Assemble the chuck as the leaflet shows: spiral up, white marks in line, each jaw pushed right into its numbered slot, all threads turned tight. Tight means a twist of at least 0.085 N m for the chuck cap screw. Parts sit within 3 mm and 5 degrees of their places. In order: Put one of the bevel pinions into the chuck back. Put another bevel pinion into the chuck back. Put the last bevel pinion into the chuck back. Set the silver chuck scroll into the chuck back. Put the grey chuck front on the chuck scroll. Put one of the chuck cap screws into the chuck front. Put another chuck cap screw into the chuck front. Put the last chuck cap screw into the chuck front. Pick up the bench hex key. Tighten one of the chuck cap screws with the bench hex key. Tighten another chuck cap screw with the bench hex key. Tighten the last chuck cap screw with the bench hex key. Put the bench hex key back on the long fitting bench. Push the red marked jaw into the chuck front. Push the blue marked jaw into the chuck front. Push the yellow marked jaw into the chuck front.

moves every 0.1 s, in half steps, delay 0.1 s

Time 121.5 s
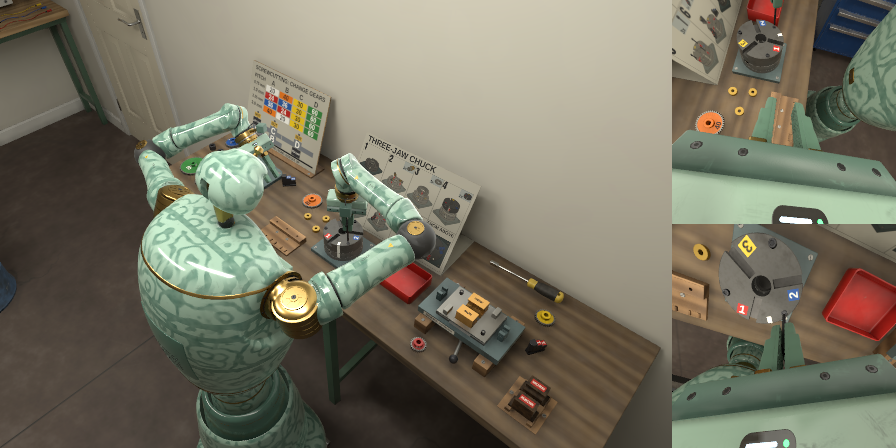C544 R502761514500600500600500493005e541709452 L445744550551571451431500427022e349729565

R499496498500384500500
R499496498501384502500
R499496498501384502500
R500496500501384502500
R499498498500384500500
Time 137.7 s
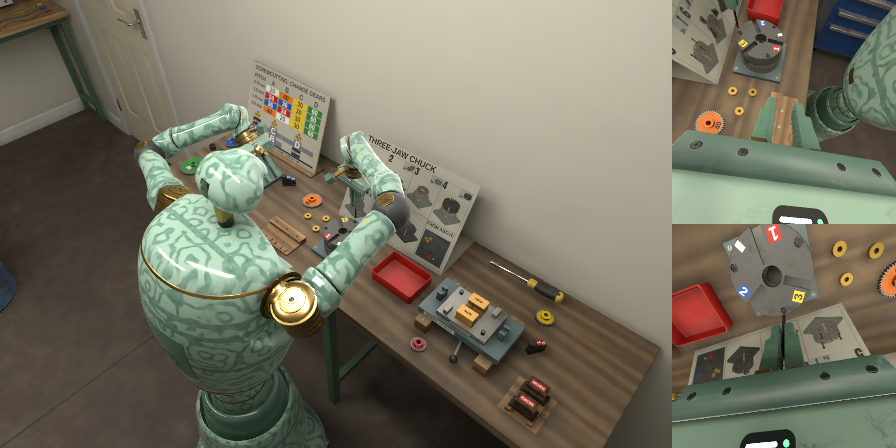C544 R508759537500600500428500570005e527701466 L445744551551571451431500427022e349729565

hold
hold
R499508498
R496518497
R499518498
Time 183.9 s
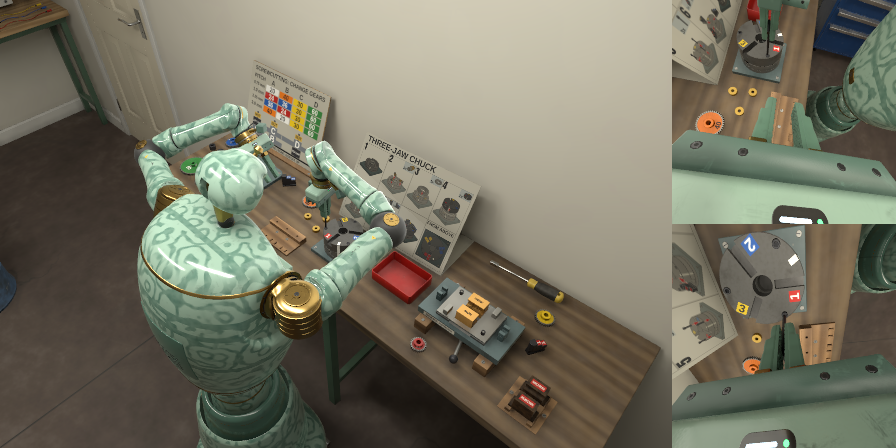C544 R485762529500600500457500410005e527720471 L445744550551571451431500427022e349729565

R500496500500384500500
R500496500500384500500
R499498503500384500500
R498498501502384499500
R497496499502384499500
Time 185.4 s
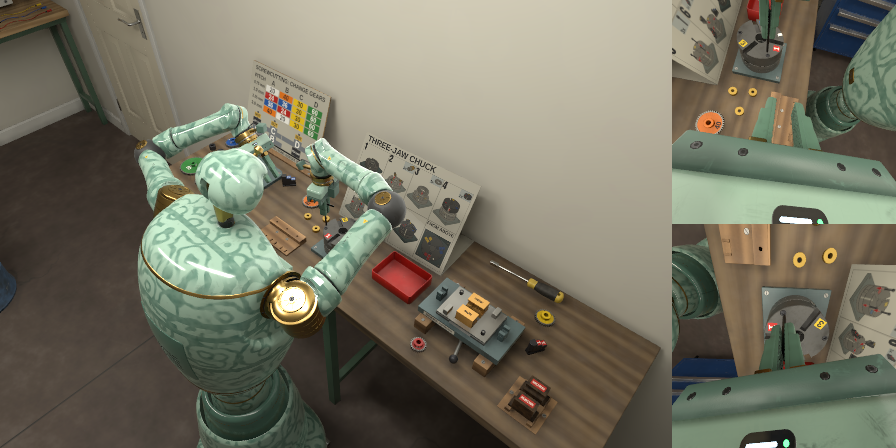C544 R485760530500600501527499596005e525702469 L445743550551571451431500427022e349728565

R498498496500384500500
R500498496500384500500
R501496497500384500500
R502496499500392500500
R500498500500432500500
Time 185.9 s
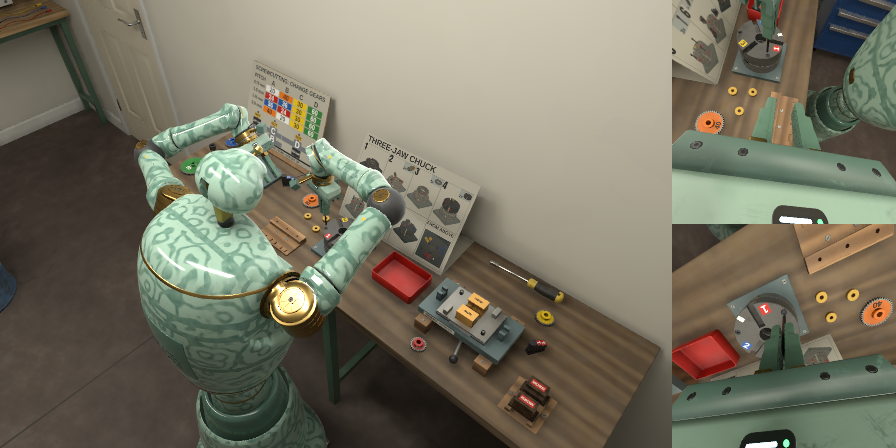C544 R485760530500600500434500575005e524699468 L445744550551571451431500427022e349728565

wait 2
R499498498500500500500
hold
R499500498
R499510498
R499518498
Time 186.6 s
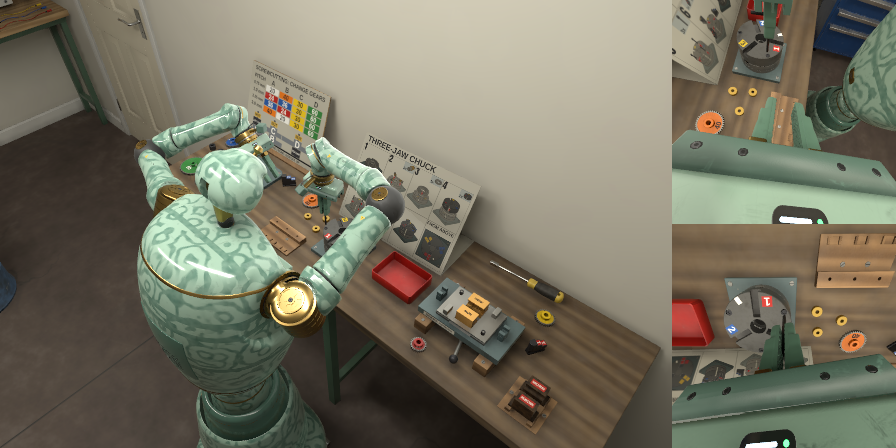C544 R485760530500600500415500552005e524698468 L445744550551571451431500427022e349728565

R499516498
R499512498
R500510500
R500510500
hold
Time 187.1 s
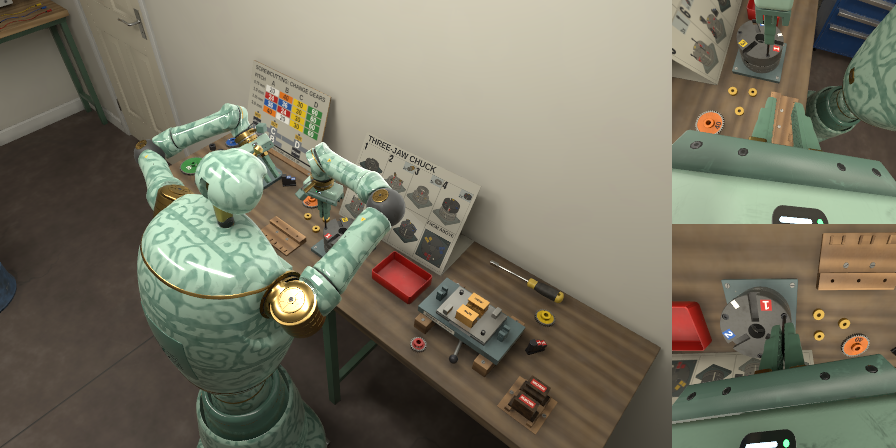C544 R484764530500600500415500552005e524700469 L445743550551571451431500427022e349728565

R500506500502508499500
R500504500500548500500
R500504500500592500500
R500504500500614500500
R501504502500618500500e505520502
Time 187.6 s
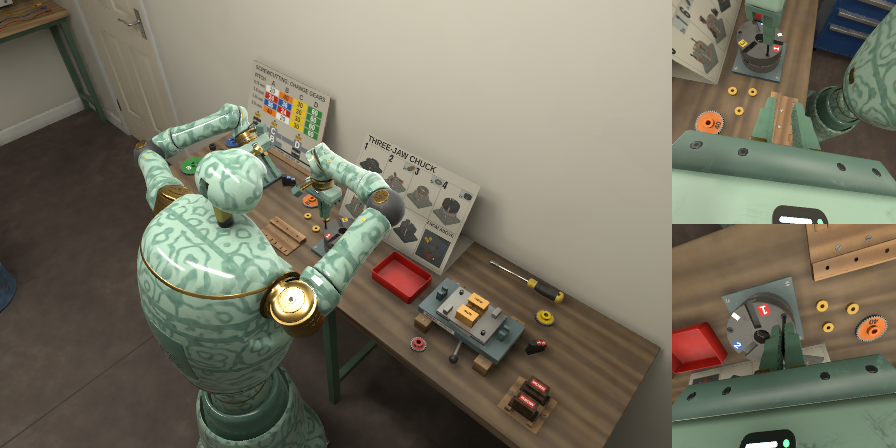C544 R484764530500600500447500585005e524701469 L445744550551571451431500427022e349728565

R501504502500618500500
R501504502500618500500
R503504501500618500500
R503504501500618500500
R503504501500616500500
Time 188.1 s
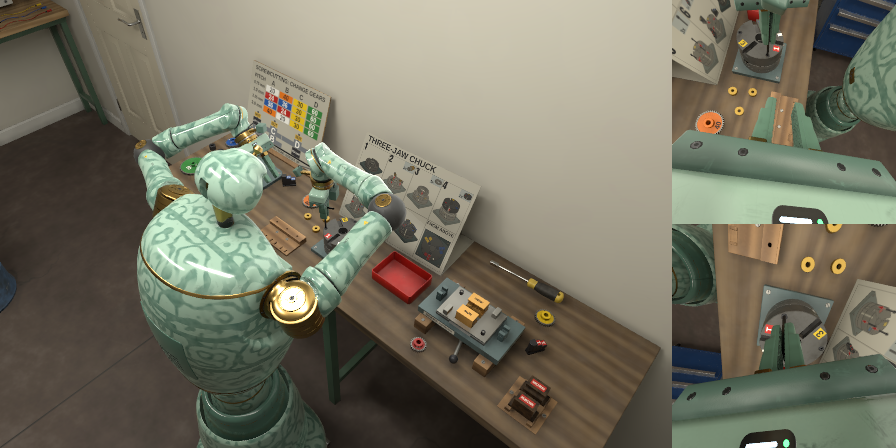C544 R484764530500600500543500590005e525705469 L445744550552571451431500427022e349728565

R503504501500616500500e503526505
R502504499499618498500
R502504499500618500500
R502504499500618500500
R502504499500618500500
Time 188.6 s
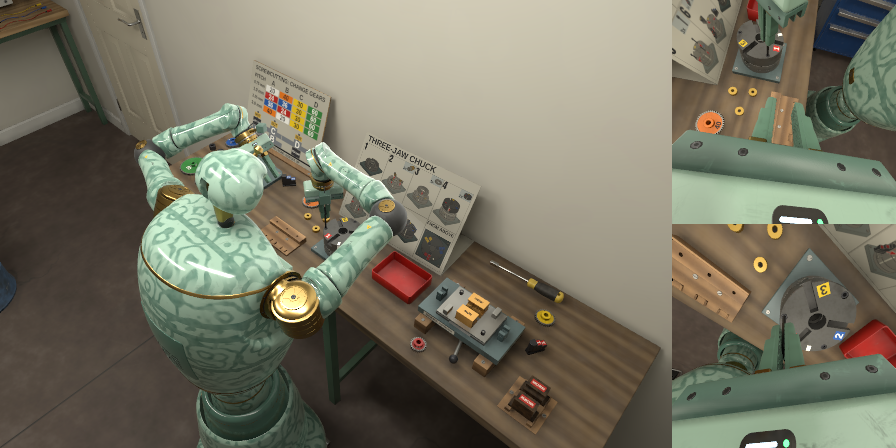C544 R485764530500600501600500503005e526710470 L445743550552571451431500427022e349728565

R502504499498618501500
R501504497498616501500e503530501
R501504497500616500500
R501504497500618500500
R501504497501618502500
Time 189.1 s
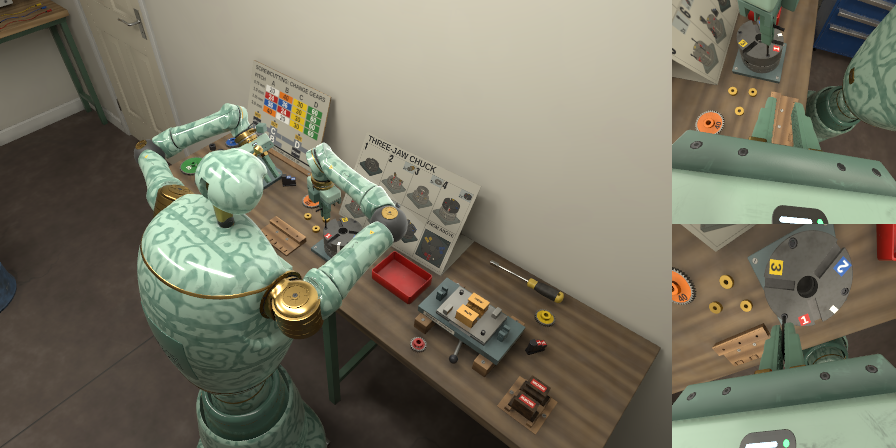C544 R485764530500600500538500407005e527717470 L445743550552571451431500427022e349728565

R501504497501618502500
R499504498499618503500e497536504
R499504498498618501500
R499502498501618502500
R499502498501610502500
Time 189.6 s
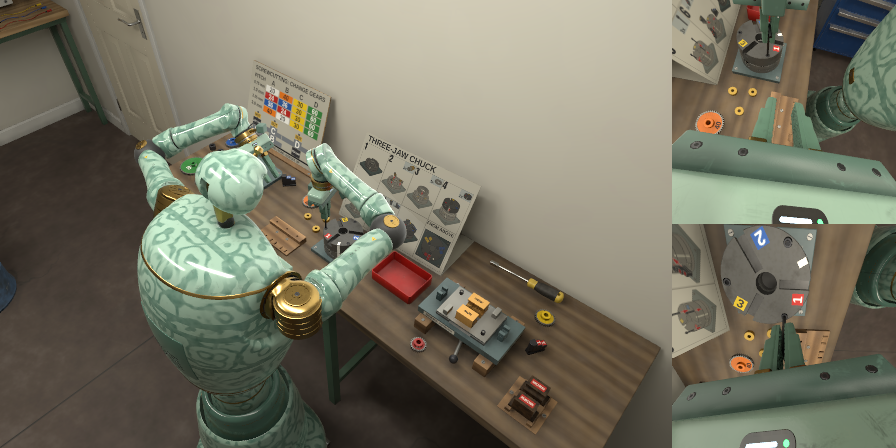C544 R485764529501600500443500418005e526723471 L445744550551571451431500427022e349729565

R500502500501570502500
R500502500
hold
hold
R500496500
R500488500500494500500
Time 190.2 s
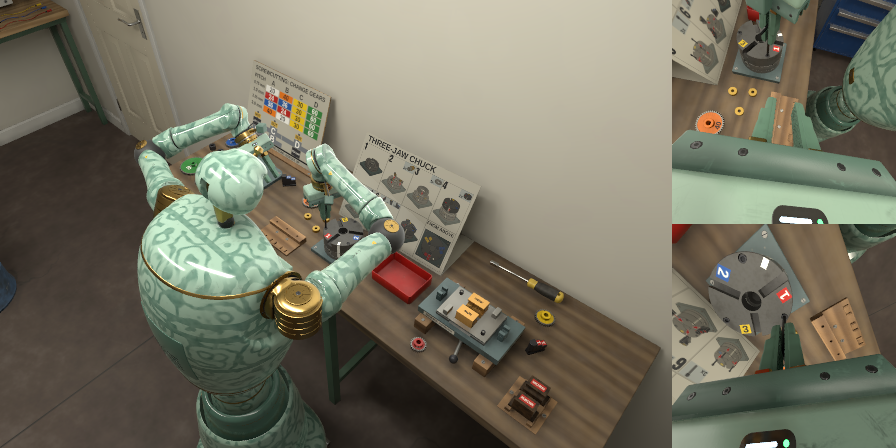C544 R485764529500600500409500458005e526727471 L445743550551571451431500427022e350729565

R500486500502452499500
R500490500502406499500
R502494499499388498500e502474499
R503496501499386498500
R501498502500384500500
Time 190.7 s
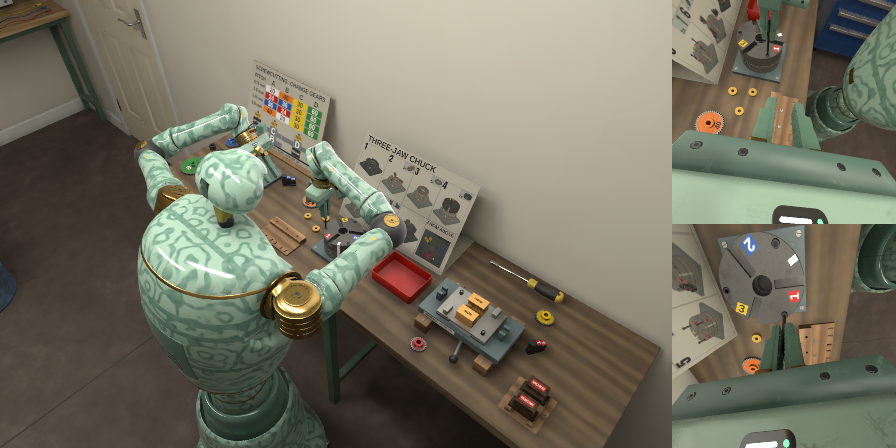C544 R485762529500600500457500410005e526720471 L445743550552571451431500427022e349728565

R498496501500384500500
R498496501500384500500
R498496501500384500500
R500498500500384500500
R500498500500384500500
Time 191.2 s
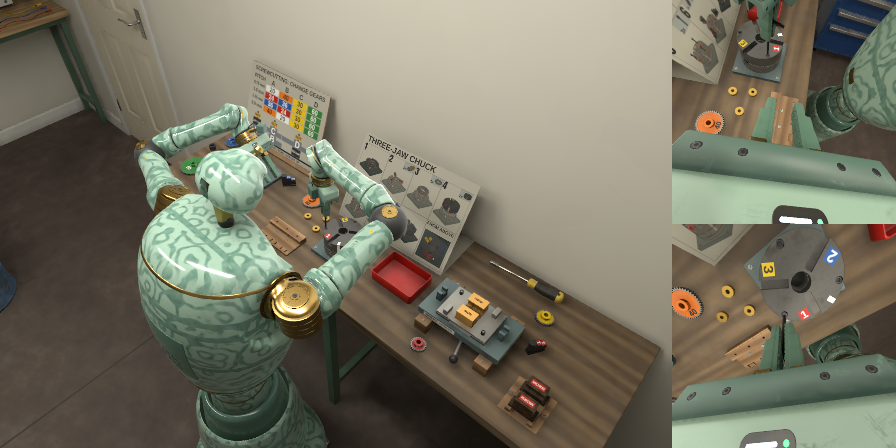C544 R485761530500600500561500421005e526712470 L445744550551571451431500427022e349729565

R497496499500384500500e497484499
R497496499500384500500
R497498499502384499500
R497496499501384502500
R499496498500384500500
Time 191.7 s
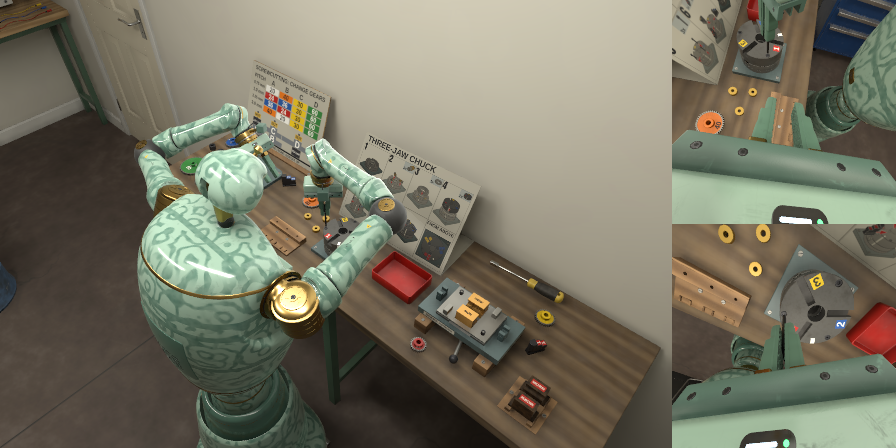C544 R485761530500600500598500520005e526706470 L445744550551571451431500427022e349728565

R499498498500384500500
R499498498500384500500
R499496498500384500500
R498496496500384500500
R499498498500384500500e499494498
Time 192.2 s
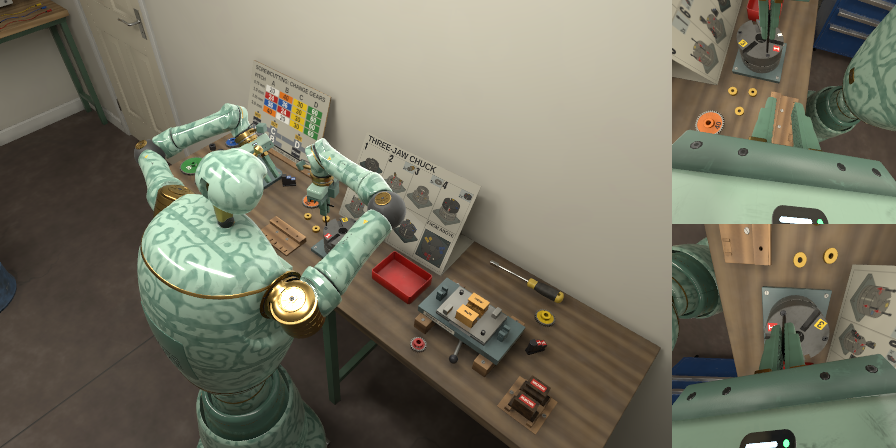C544 R484760530500600500527500596005e524701469 L445744550551571451431500427022e349728565

R501496497500384500500
R501496497500384500500
R501498497500384500500
R501498497500392500500
R499498498500432500500
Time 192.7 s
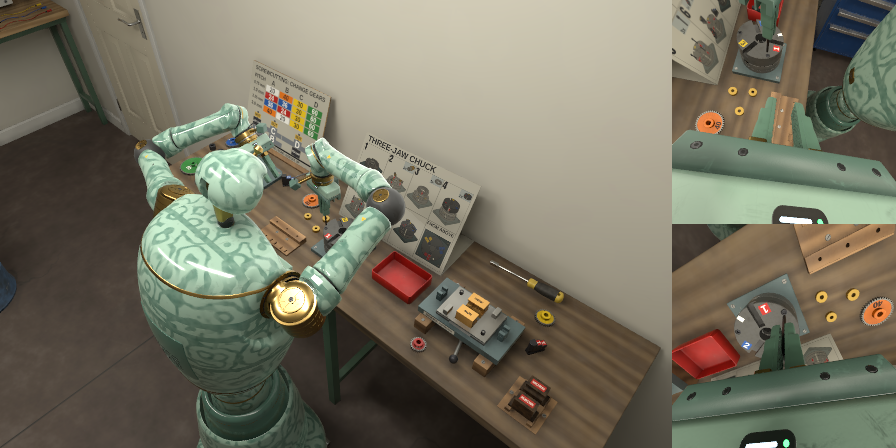C544 R485760530500600500434500575005e524699469 L445744550551571451431500427022e349728565

R500498500500476500500
hold
hold
R499510498
R498518496
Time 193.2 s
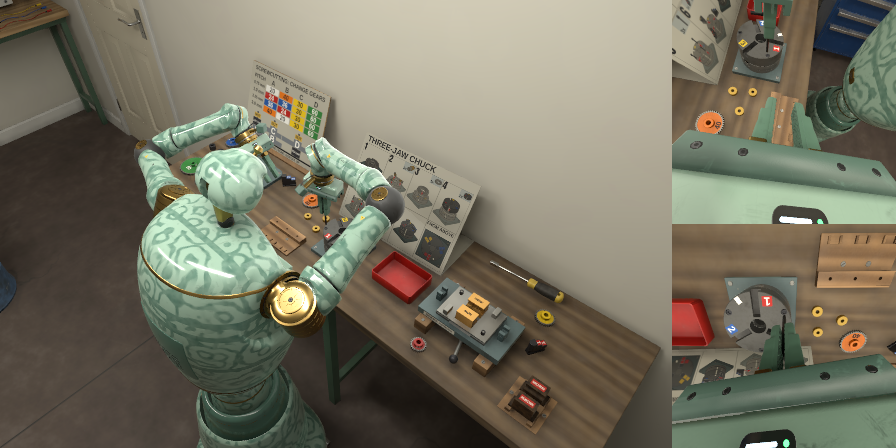C544 R485760530500600500415500552005e524698469 L445744550551571451431500427022e349728565

R499518498
R500514500
R499510498
R502510499
hold
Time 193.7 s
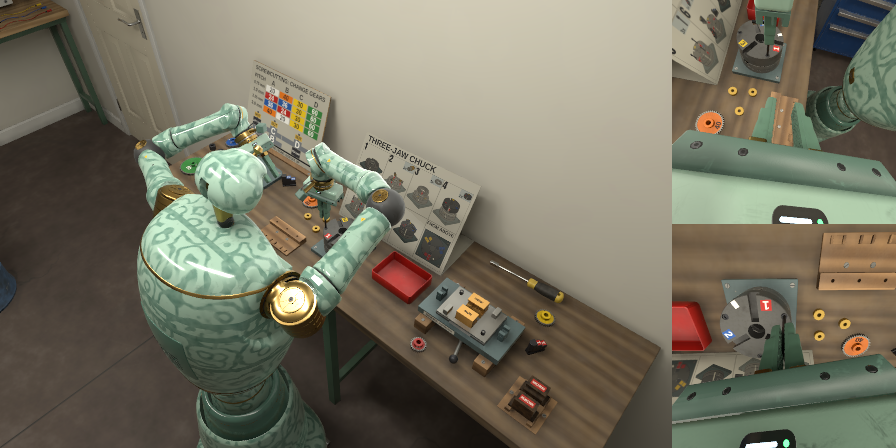C544 R484764529500600500415500552005e524700469 L445743550552571451431500427022e349728565

R500506500500508500500
R500504500500548500500
R500504500500592500500
R500504500500614500500
R501504502500618500500e505520502
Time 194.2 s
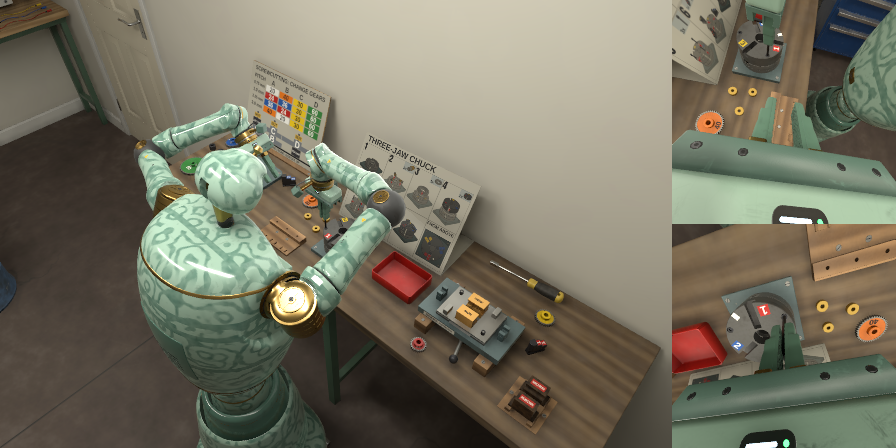C544 R484764530500600500438500578005e524701469 L445744550551571451431500427022e349728565

R501504502500618500500
R501504502500618500500
R501504502500618500500
R503504501500618500500
R503504501500618500500e505524502
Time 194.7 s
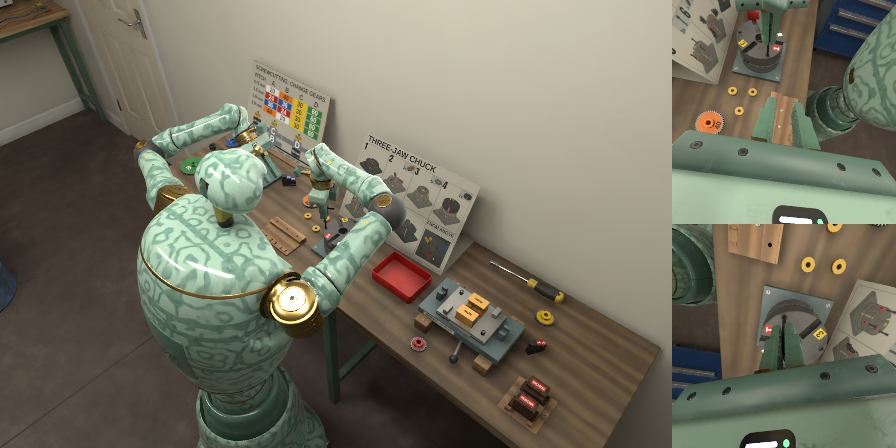C544 R484764530500600500552500585005e525706470 L445743550552571451431500427022e349728565

R503504501500618500500
R502504499500618500500
R502504499500618500500
R502504499498618501500
R502504499498618501500e504528500
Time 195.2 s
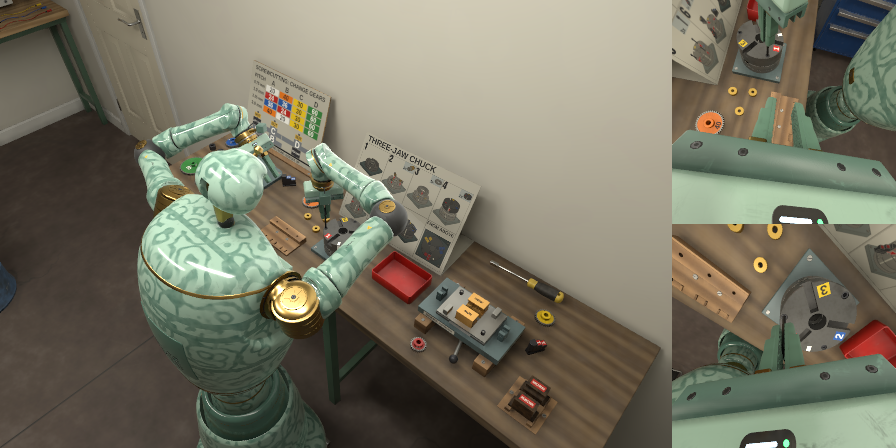C544 R485764530500600501600500503005e526710470 L445743550552571451431500427022e349728565

R502504499500616500500
R501504497500616500500
R501504497500618500500
R501504497498618501500
R501504497499618503500e499536503
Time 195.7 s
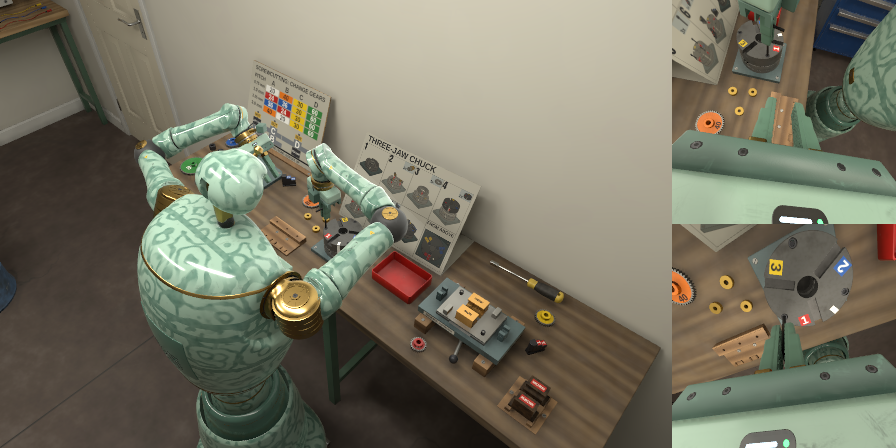C544 R485764530501600501547500412005e527716470 L445743550552571451431500427022e349729565

R501504497501618502500
R501504497501618502500
R499502498499618503500
R499504498498618501500
R499502498500610500500e496518502
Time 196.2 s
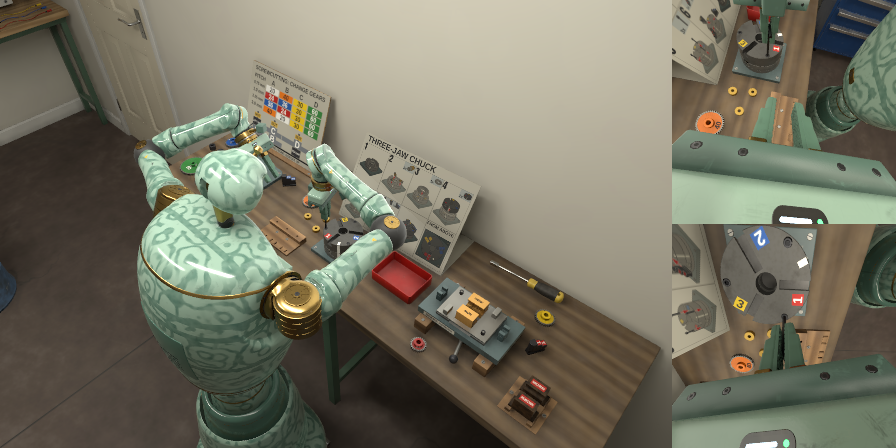C544 R485764529500600500434500425005e526725471 L445744550552571451431500427022e349728565

R499502498501568502500
R500502500501524502500
hold
hold
R500496500
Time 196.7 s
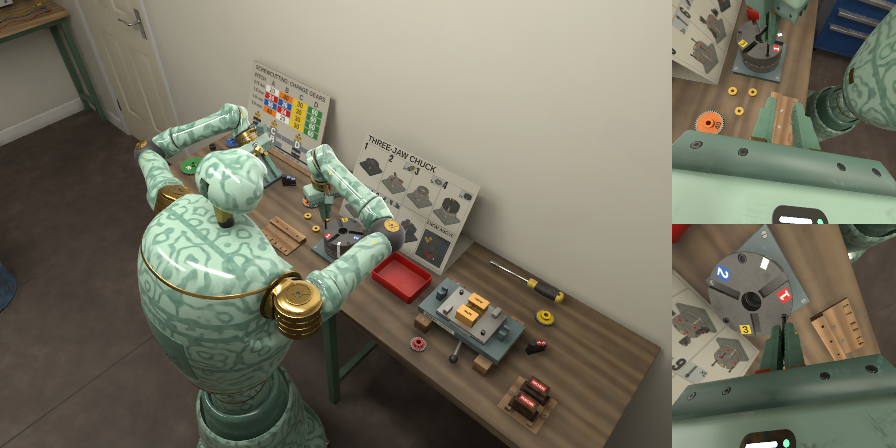C544 R485764529500600500409500458005e526726471 L445743550551571451431500427022e349728565

R500488500502492499500
R500486500502452499500
R502490499500408500500
R502494499499388498500
R500496500500384500500
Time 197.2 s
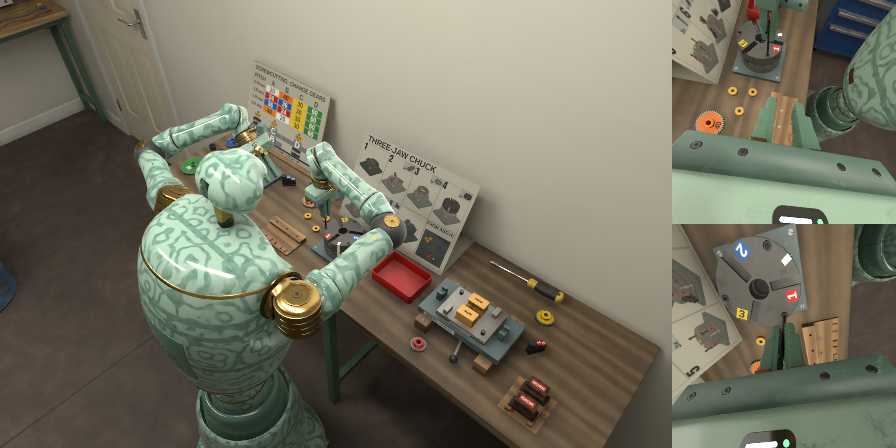C544 R485762529500600500447500415005e527720471 L445743550552571451431500427022e349728565

R498496501500384500500
R501496502500386500500
R501498502500384500500
R498498501500384500500e497478499
R498496501502384499500
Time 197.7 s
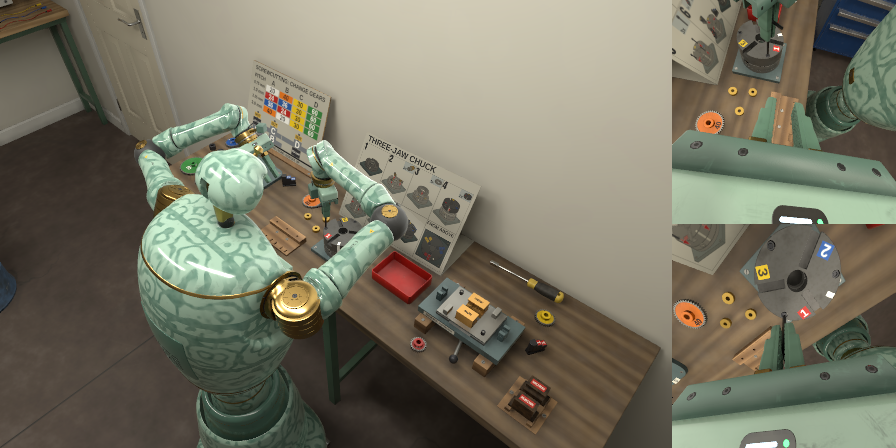C544 R485762530500600500552500415005e526713470 L445743550551571451431500427022e349728565

R498496501502384499500
R497496499500384500500
R497498499500384500500
R499498498500384500500e497486499
R499496498500384500500
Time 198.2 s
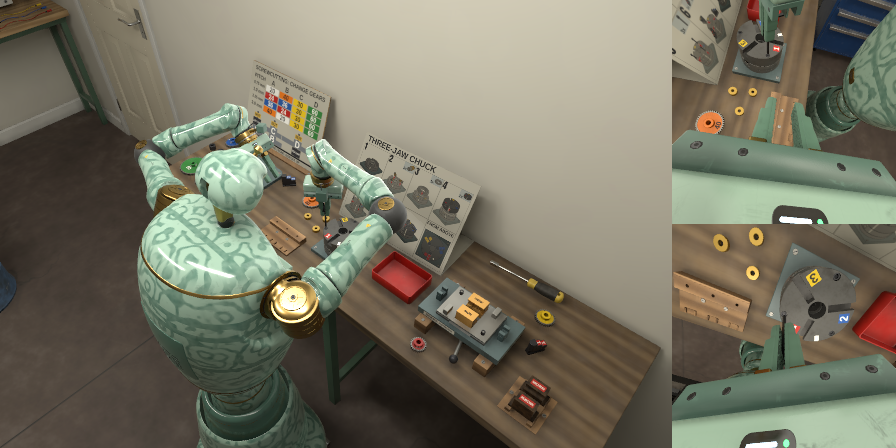C544 R485761530500600500600500497005e526707470 L445744550551571451431500427022e349728565

R499496498500384500500
R497498499500384500500
R497498499500384500500
R499496498501384502500
R501496497501384502500
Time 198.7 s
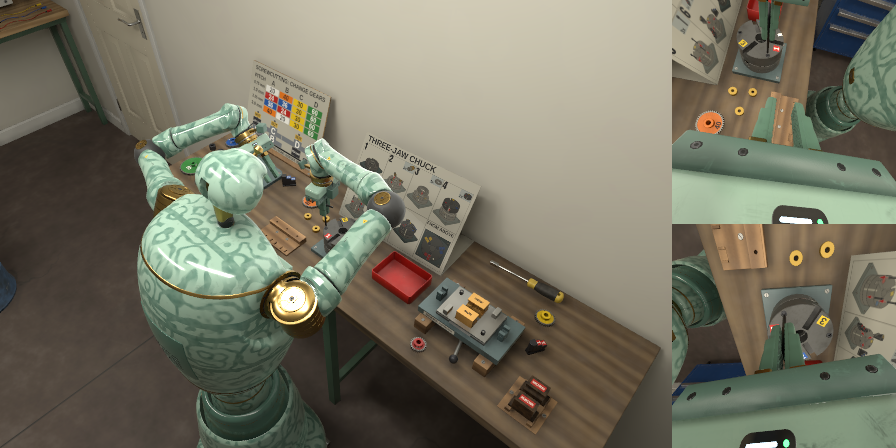C544 R484760530500600500537500593005e524702469 L445744551551571451431500427022e349728565

R500496496500384500500
R499496498502384499500
R499498498500384500500
R501498497500384500500e501496497
R501496497500392500500
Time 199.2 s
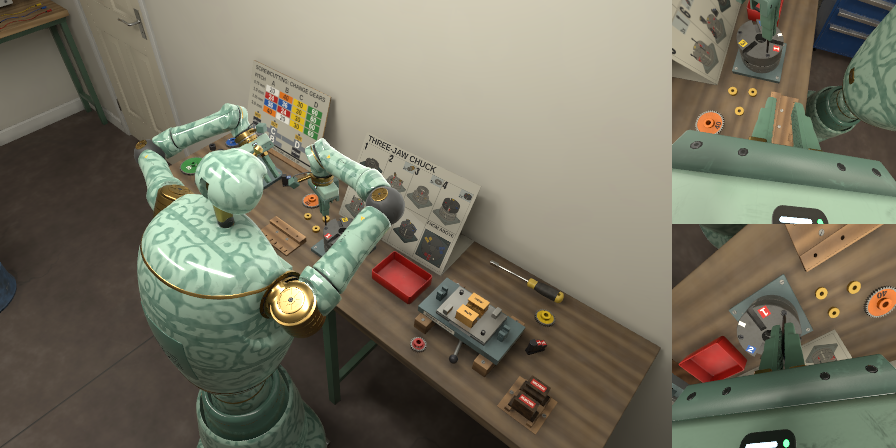C544 R484760530500600500434500575005e524698468 L445744550551571451431500427022e349728565

R501498497500432500500
R500498500500476500500
hold
hold
R499510498
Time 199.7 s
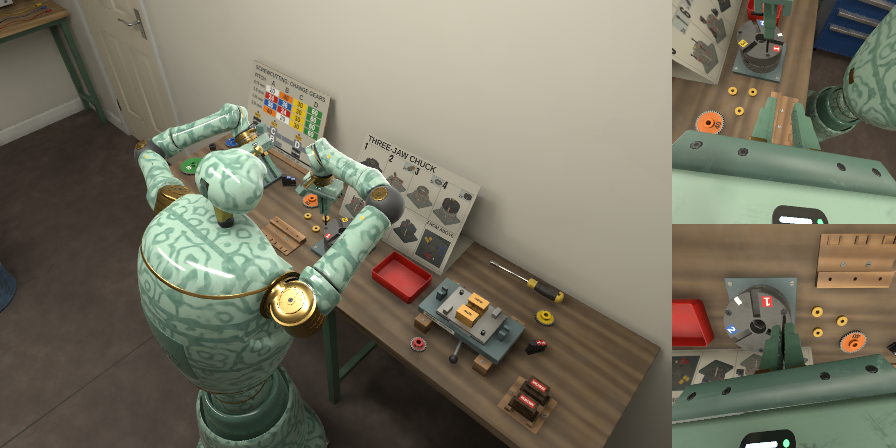C544 R485760530500600500415500552005e524698468 L445744550551571451431500427022e349728565

R498520496
R499518498
R500512500
R499510498
R501510497
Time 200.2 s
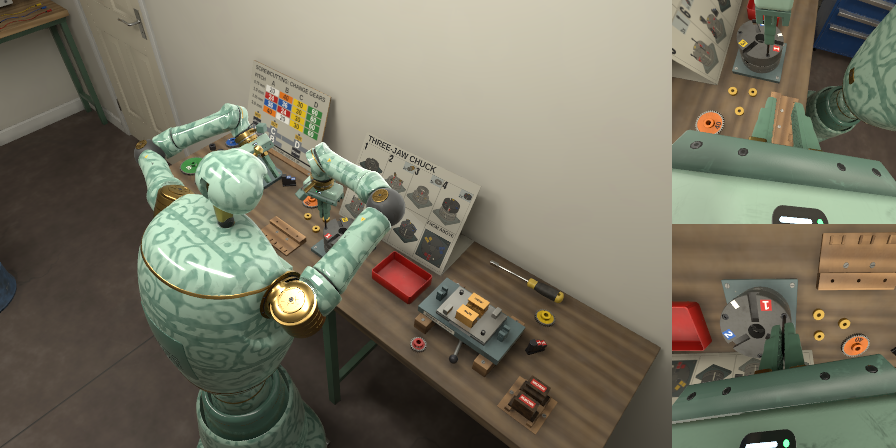C544 R484764529500600500415500552005e524700469 L445743550552571451431500427022e349728565

R502506499
R500506500500508500500
R500504500500548500500
R500504500500590500500
R501504502500610500500
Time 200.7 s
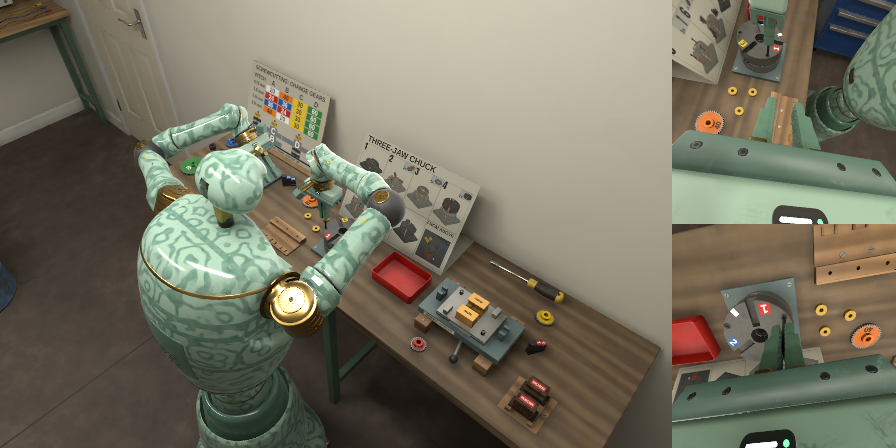C544 R484764530500600500438499578005e525701469 L445744550551571451431500427022e349728565

R501504502499614498500
R501504502499614498500
R501502502500616500500e504518503
R503502501500616500500
R503502501500616500500
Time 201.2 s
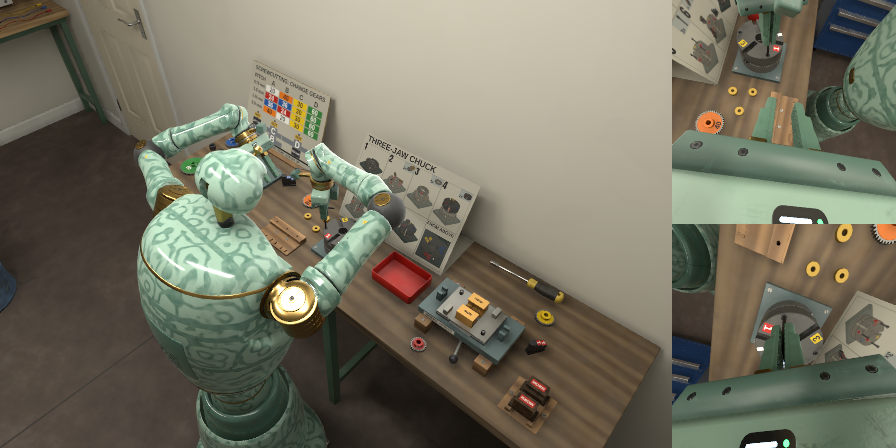C544 R484764530500600500539500592005e525705470 L445743550552571451431500427022e349728565

R503504501500614500500
R502504499500616500500e505524502
R502504499500616500500
R502504499498616501500
R502504499498614501500
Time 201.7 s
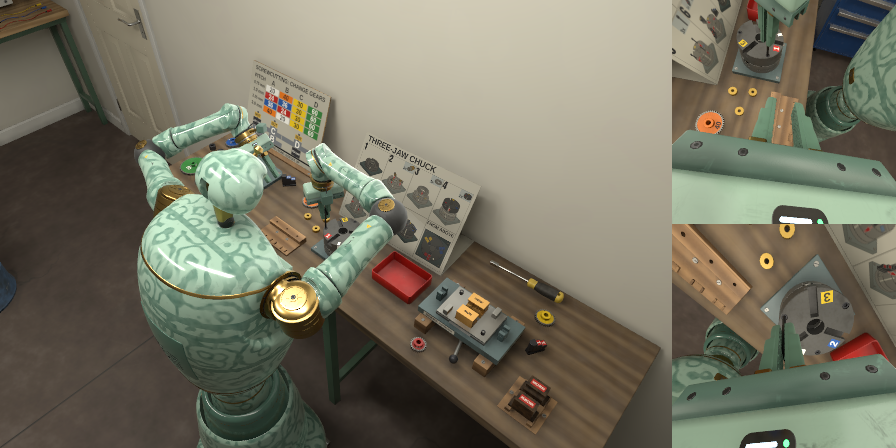C544 R485764530500600501600500508005e526709470 L445744550551571451431500427022e349728565

R502504499498614501500
R504504498500616500500
R503504496500616500500e502530504
R501504497498614501500
R501504497498614501500
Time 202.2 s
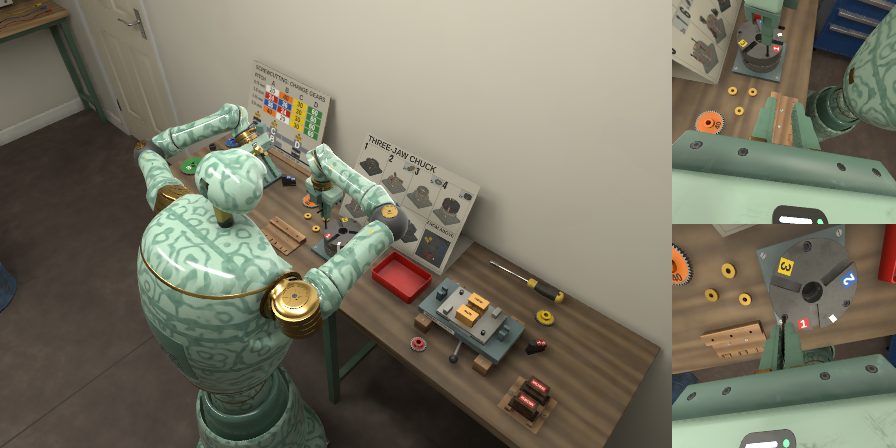C544 R485764530500600501563500423005e527714470 L445743550552571451431500427022e349728565

R501504497498616501500
R501504497500608500500
R501504497500574500500
R501504497500540500500
R501504497500524500500
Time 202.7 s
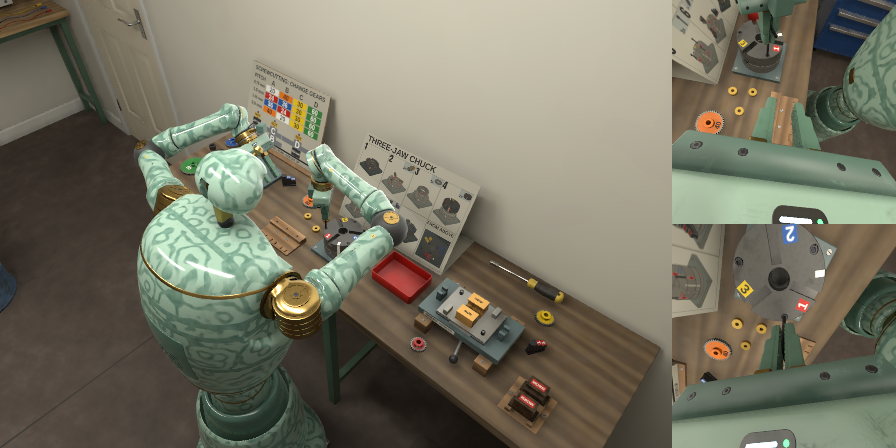C544 R485764529500600501479501402005e527720470 L445743550552571451431500427022e349728565

R501504497498520501500
R500504500498518501500
R499504498500518500500
R499504498500518500500
R501504497500520500500
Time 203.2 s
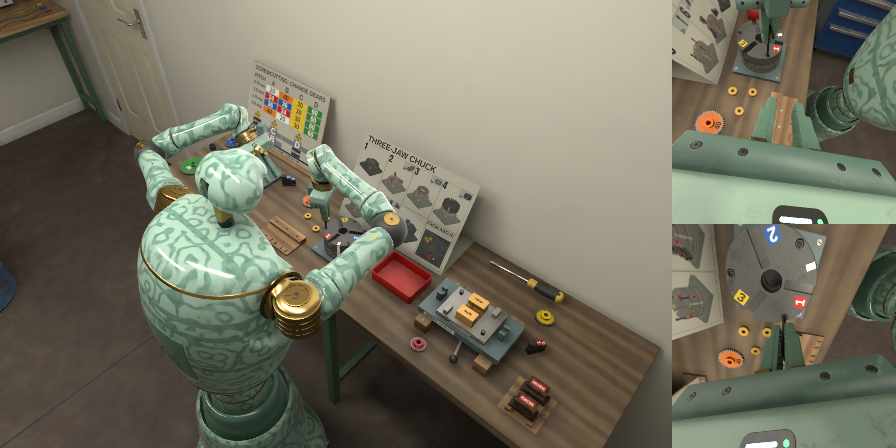C544 R485764529500600501463501407005e527721470 L445743550551571451431500427022e349728565

R499504498500520500500
R499502498500518500500
R499502498498518501500
R500502500498518501500
R499502498500518500500
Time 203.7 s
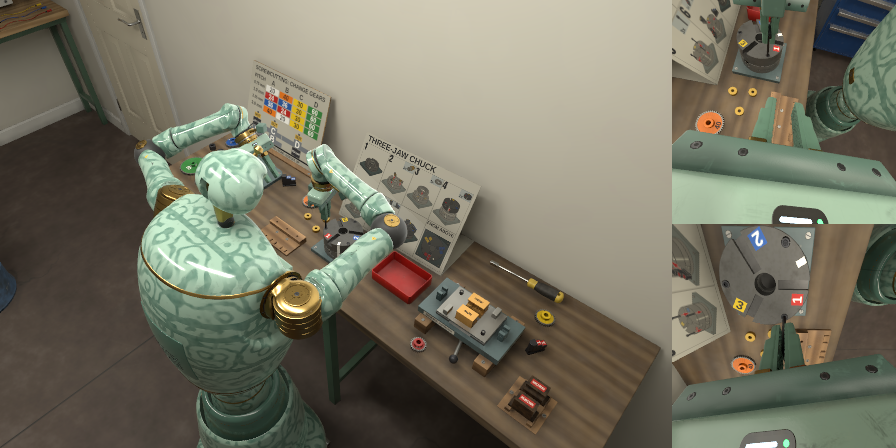C544 R485765529500600500447500415005e527722471 L445744550551571451431500427022e349728565

R499502498500520500500e500516500
R501502497500520500500
R499502498500518500500
R499502498500518500500
R499502498500518500500
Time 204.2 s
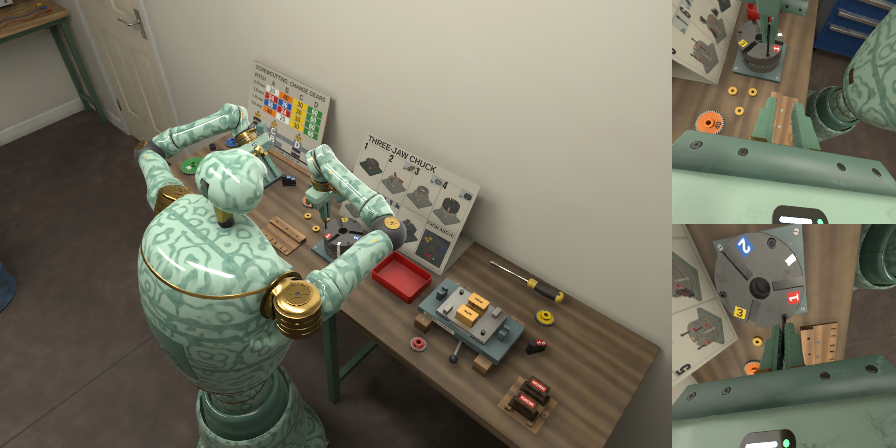C544 R485765529500600500433501426005e526724471 L445743550552571451431500427022e349729565

R500502500500518500500
R500502500500518500500
R499502498500520500500
R499502498500520500500
R500502500500518500500
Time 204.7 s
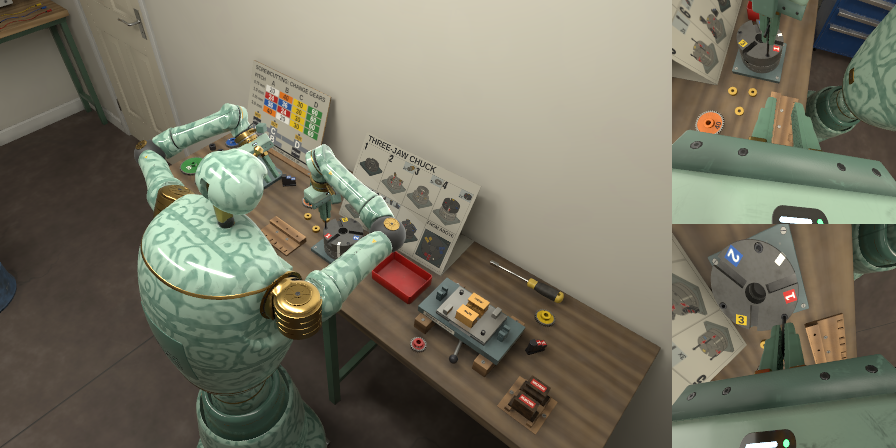C544 R485765529501600500421501439005e526725471 L445744550552571451431500427022e350729565

R502502499501516502500
R502502499501512502500
hold
hold
R500496500
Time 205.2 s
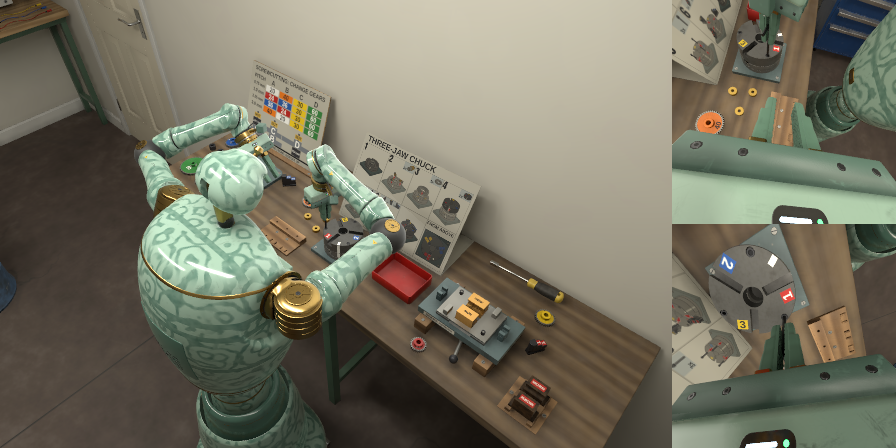C544 R485765529499600500416500446005e526726471 L445743550552571451431500427022e349729565

R500488500499492498500
R500486500499452498500
R500490500502410499500
R502494499500392500500
R500496500500390500500
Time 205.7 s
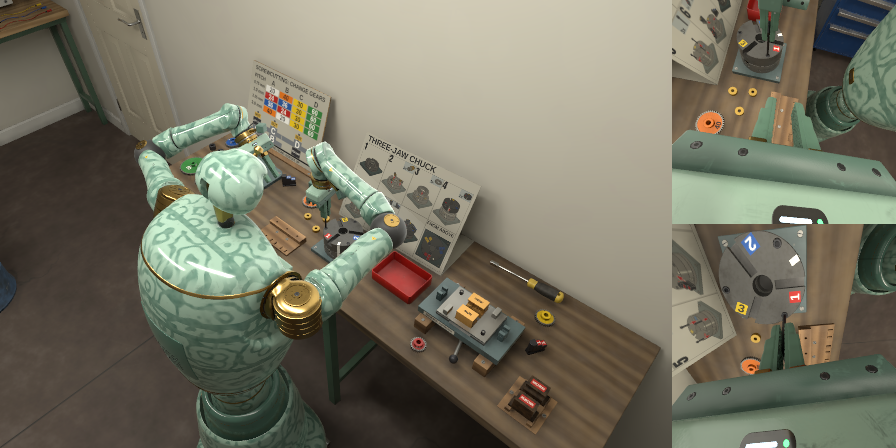C544 R485762529500600500458500409005e527720471 L445743550552571451431500427022e350729565

R499496503500388500500
R501496502500388500500
R500496500500388500500e499480498
R498496501502388499500
R498496501502388499500
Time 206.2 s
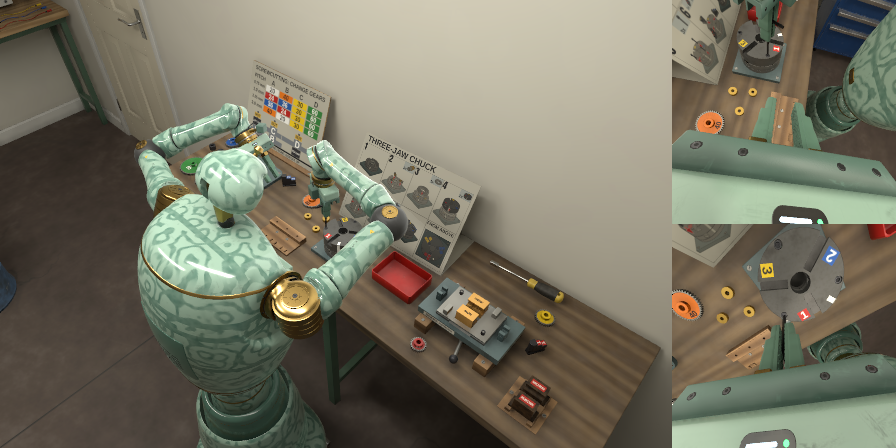C544 R485762530500600500559500420005e527713470 L445743550551571451431500427022e349729565

R498496501500390500500
R497496499500390500500
R497498499500388500500
R497496499500388500500
R497496499500388500500
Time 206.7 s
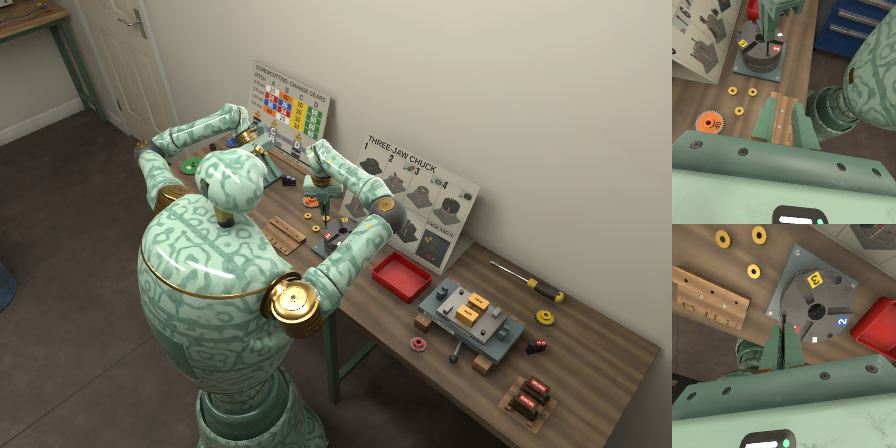C544 R485761530500600500599500512005e525706470 L445744550551571451431500427022e349729565

R499496498500388500500e497488499
R499496498500388500500
R499496498500388500500
R498498496501388502500
R498496496501388502500
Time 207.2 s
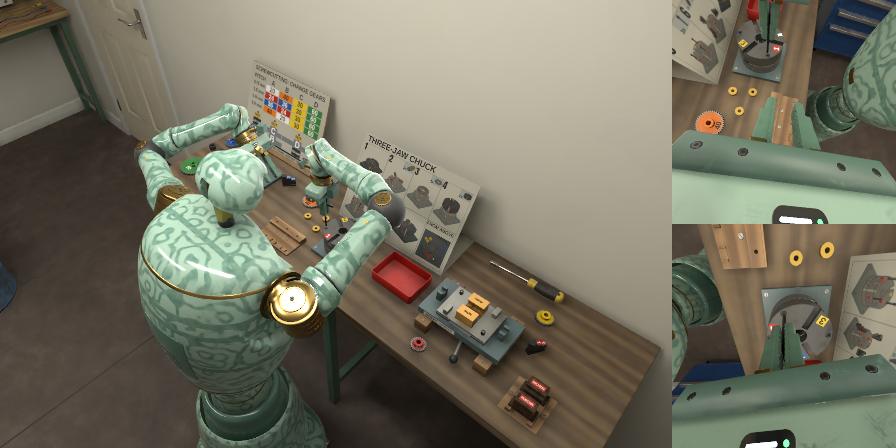C544 R484760530500600500537500593005e525702469 L445744550551571451431500427022e349729565

R501496497500396500500
R499498498500436500500
R499498498500478500500
hold
hold
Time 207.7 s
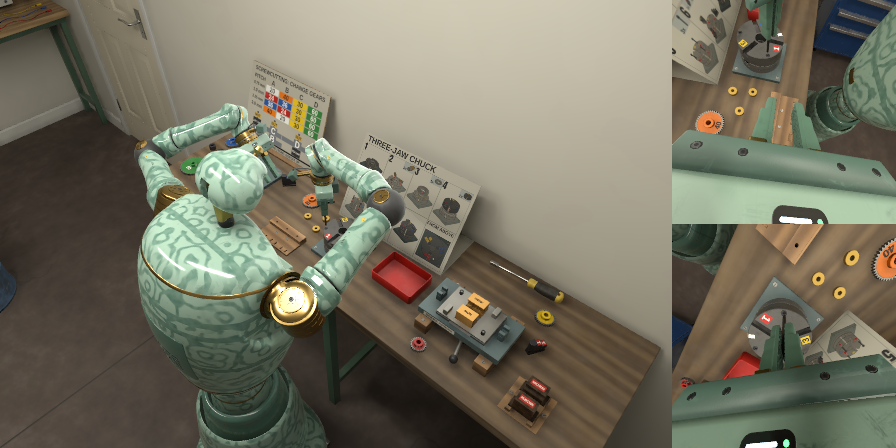C544 R484760530500600500488500599005e524700469 L445744550551571451431500427022e349729565

R500510500
R499520498
R499520498
R500512500
R500510500
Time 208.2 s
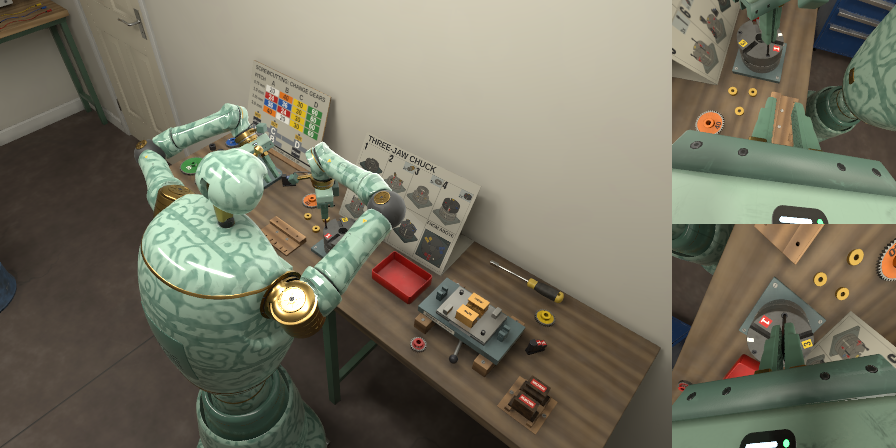C544 R484763530500600500488500599005e525702469 L445743550551571451431500427022e349729565

R499512498
hold
R500512500500504500500
R500512500498522501500
R500512500498544501500
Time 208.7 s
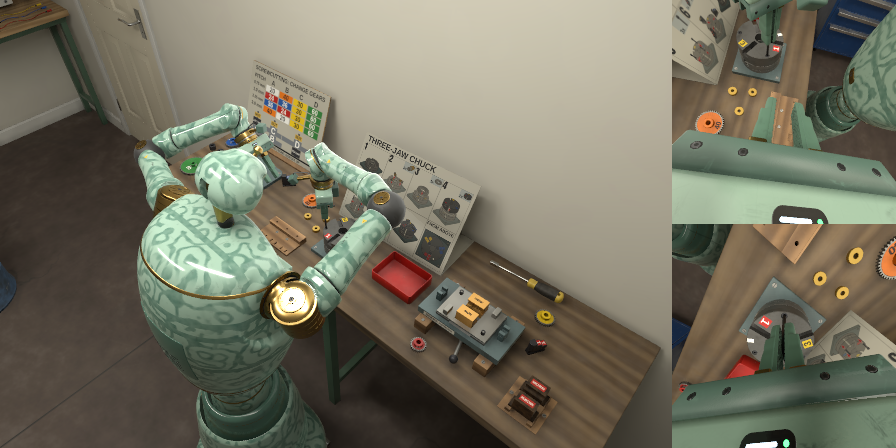C544 R484763530501600500495500600005e524702469 L445744550552571451431500427022e349729565

R500512500501554502500
R500512500501556502500
R500512500500556500500e505522502
R498512501498556501500
R498512501499556503500
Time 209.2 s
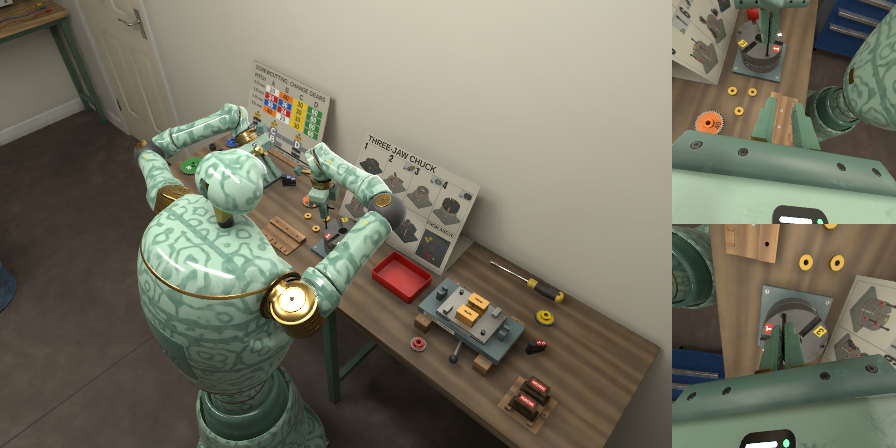C544 R485763530501600500545499589005e525705470 L445743550552571451431500427022e349729565

R499512498501556502500
R499512498500556500500
R500512500498556501500
R502512499496556502500
R501512497498554501500
